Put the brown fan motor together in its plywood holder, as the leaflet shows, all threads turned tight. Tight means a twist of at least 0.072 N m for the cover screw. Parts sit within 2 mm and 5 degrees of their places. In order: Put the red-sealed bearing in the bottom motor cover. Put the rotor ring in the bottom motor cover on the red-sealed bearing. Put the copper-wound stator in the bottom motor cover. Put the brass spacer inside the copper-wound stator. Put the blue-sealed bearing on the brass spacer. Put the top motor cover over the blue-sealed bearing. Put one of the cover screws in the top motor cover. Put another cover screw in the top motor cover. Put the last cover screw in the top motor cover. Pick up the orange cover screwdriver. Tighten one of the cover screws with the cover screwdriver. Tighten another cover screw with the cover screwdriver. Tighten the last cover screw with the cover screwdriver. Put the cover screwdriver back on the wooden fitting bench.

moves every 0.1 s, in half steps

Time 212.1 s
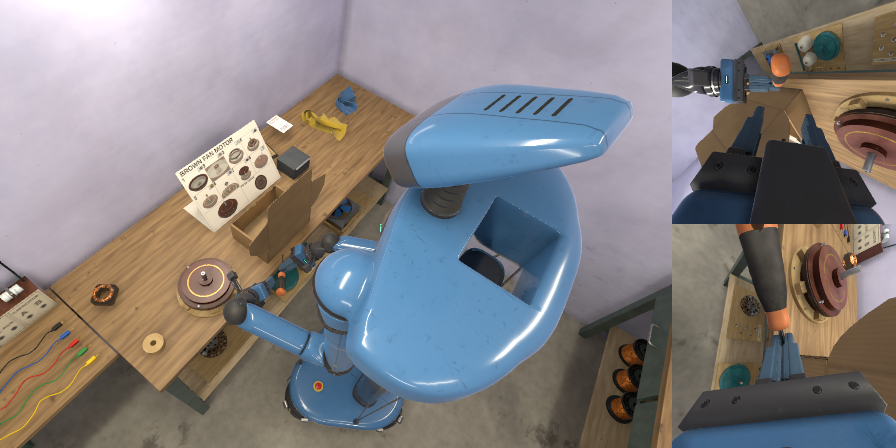C556 R482822413424563484435429528005e603767405 L471798387523568569416550479055e532768319

R479504494442542504500
R485506495453534503500 L500500500500500500500
R493506495465524502500
R496502497482512501500
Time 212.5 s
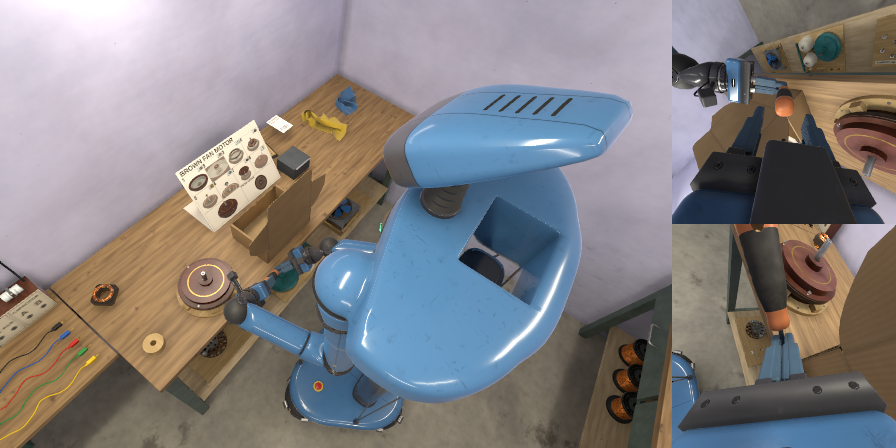C556 R479823411418555483449445566005e601767406 L472799387524568569417551478055e532768319

hold
R500500500498500500500
hold
hold
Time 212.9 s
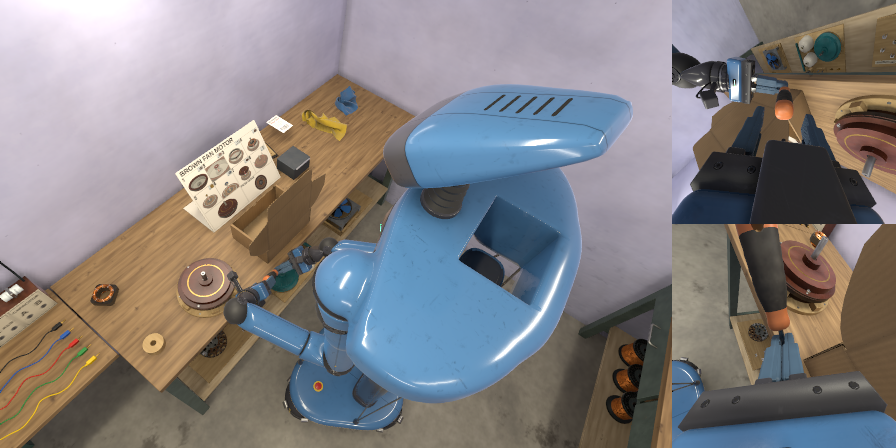C556 R479824411418555482450448569005e601767406 L472799387524568569417551478055e532768319

hold
hold
L505516517
L512532535
L515538539
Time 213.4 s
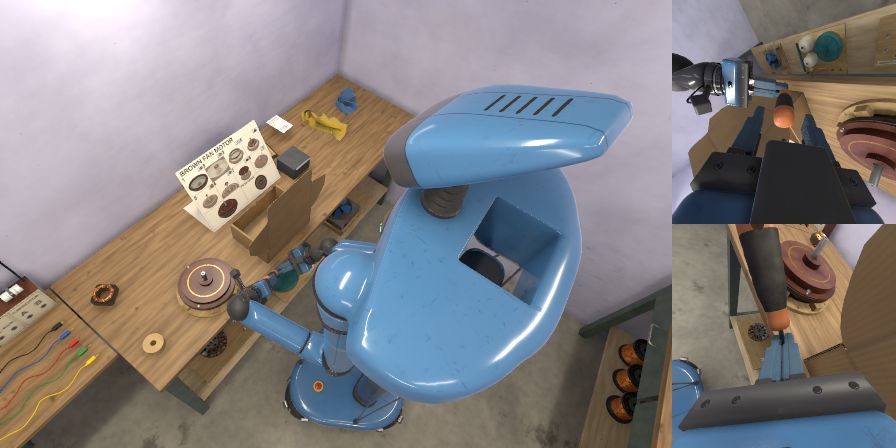C556 R479824411418555482450448569005e601767406 L473803392524568569417551478055e532768318

L513538539
L513536539
L514534535
L509526526
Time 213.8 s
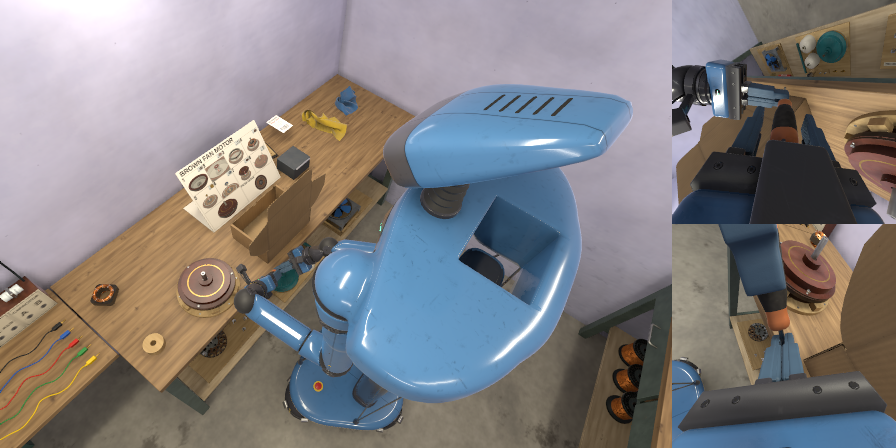C556 R479824411418555482450448569005e601767406 L476811400524568569417551478055e530768318

L507518520
hold
L502502502
hold
L500500498500500500460
L500500498500500500460
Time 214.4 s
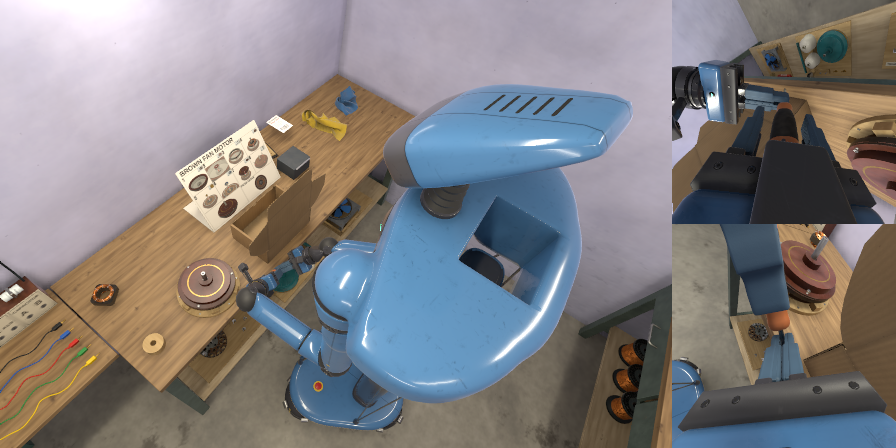C556 R479824411418555482450448569005e601767406 L476813402524568569417551478055e530768318

L500500500500500500460
hold
L500498500500500500460
L500498500500500500466
